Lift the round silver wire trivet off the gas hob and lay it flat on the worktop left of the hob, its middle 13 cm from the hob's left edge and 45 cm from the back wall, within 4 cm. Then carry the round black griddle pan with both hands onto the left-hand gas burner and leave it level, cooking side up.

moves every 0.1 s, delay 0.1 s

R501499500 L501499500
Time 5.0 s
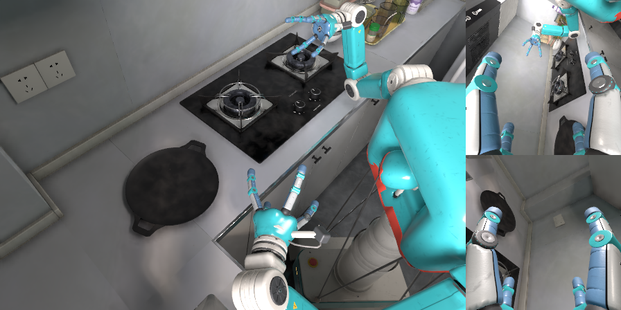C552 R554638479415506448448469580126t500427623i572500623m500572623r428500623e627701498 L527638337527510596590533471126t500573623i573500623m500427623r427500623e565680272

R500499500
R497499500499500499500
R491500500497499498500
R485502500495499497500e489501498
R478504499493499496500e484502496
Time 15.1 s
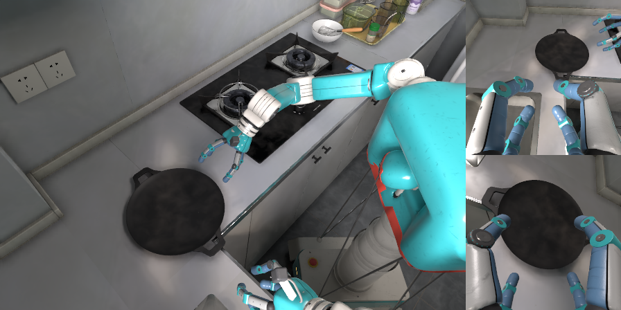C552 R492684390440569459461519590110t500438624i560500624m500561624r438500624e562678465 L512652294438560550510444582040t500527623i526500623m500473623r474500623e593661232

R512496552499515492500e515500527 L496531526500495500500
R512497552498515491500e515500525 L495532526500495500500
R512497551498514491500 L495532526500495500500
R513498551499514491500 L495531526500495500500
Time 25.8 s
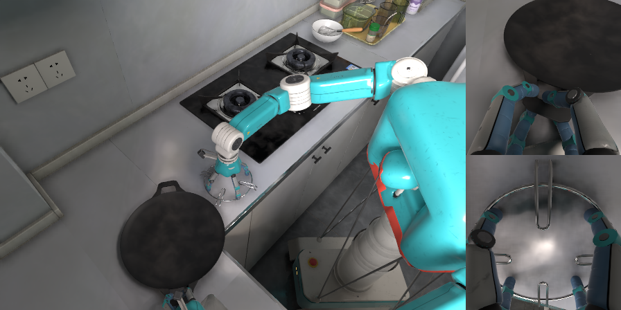C552 R498720398499600501590501544122t500431623i569500622m500566623r433500623e553667446 L469717304456561566535444575008t500507620i517500623m500486622r485500622e565675269

Rt500511501i486500501m500489500r513500501 Lt501497498i482499491m503516491r513499493
Rt500509501i486500501m500488500r513500500 Lt501497498i482499491m503516490r513499493
Rt500508500i486500501m500488500r511500500 Lt501497498i482499491m503516491r513499494
Rt500508500i486500501m500488500r511500500 Lt501497498i482499491m503516491r513499494
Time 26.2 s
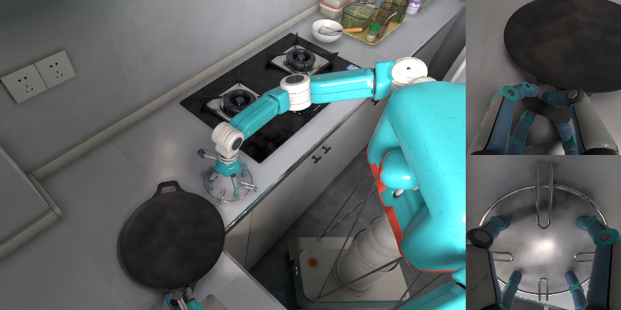C552 R498720398499600501590501544099t500441623i558500623m500553623r448500623e553666446 L469717304456561566535444575008t500507620i517500623m500486622r485500622e565675269

Rt500509500i486500501m500488500r512500500 Lt501497498i482499491m503516491r513499494
Rt500509500i487500501m500488500r512500500 Lt501497498i482499491m503516490r513499493
Rt500509500i487500500m500488500r512500500 Li482499491m503516490r513499493
Rt500508500i487500500m500488500r512500500 Lt501497499i483499492m503516491r513499494
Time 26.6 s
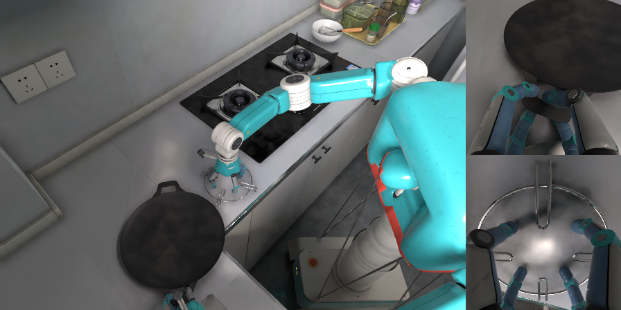C552 R498719399499600501590500544072t500452623i552500623m500538623r460500623e553666446 L469717304456561566535444575008t500507619i517500623m500486622r485500622e565675269

Rt500508500i487500500m500489500r512500500 Lt501497499i482499491m503516491r513499494
Rt500511500i487500501m500495500r511500500 Lt501497498i482499491m503516491r513499494
Rt500512500i488500501m500496500r506500500 Lt501497498i483499491m503516491r513499494
Rt500512500i488500500r505500500 Lt501497498i483499491m503516491r513499494
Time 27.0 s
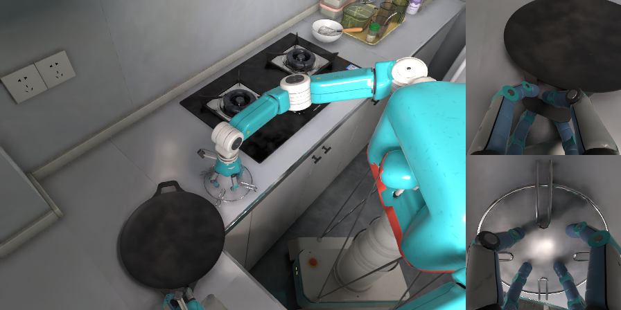C552 R498719399499600501590500544051t500464623i544500623m500529623r471500623e553666446 L469717304456561566535444575008t500507620i517500623m500486622r485500622e565675269

Rt500505500i488500500m500498500 Lt501497498i483499491m503516491r513499494
Rt500505500i488500500 Li483499492m503516491r513499494
Ri488500500 Li483499492m503516491r513499494
Ri488500500 Lt501497499i483499492m503516491r513499494
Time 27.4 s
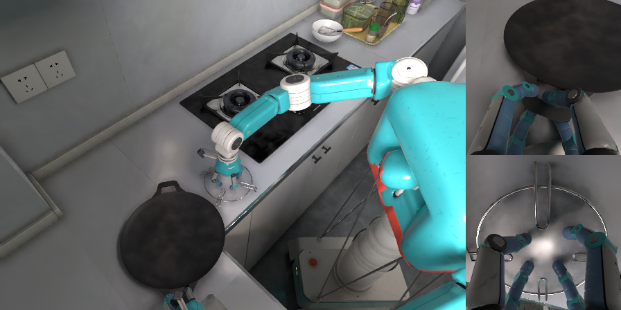C552 R498719399499600502590500544043t500471623i541500623m500527623r473500623e553666446 L469717304456561566535444575008t500507620i517500623m500486622r485500622e565675269

Ri488500500 Lt501497499i483499492m503516491r513499494
R503503499i487500500 Li483499492m503516491r513499494
Rt500503499i495500499m500496499r504500499 Lt501497498i483499491m503516490r513499494
Rt500507497i490500497m500490496r510500496 Lt501497498i483499492m503516491r513499494
Rt500511496i484500495m500484494r516500494 Lt501497498i483499492m503516491r513499494
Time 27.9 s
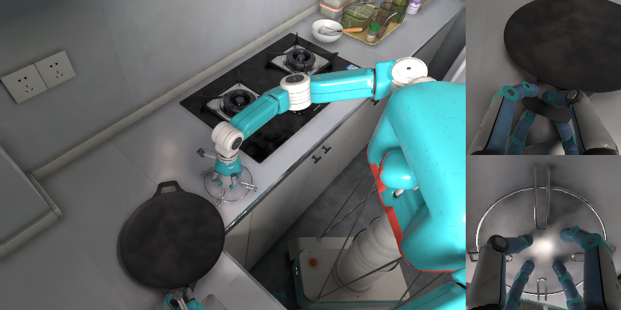C552 R498719399499600502590500544040t500473623i537500624m500526623r474500623e553666446 L469717304456561566535444575008t500507620i517500623m500486622r485500622e565675269

Rt500509496i483500495m500486494r514500494 Lt501497498i483499492m503516491r513499494
Rt500494503i494500502m500508503r492500503 Lt501497498i483499491m503516490r513499494
R501496500 Lt501497498i483499491m503516490r513499494
R501492500t500489505i504500505 Lt501497498i483499491m503516490r513499494
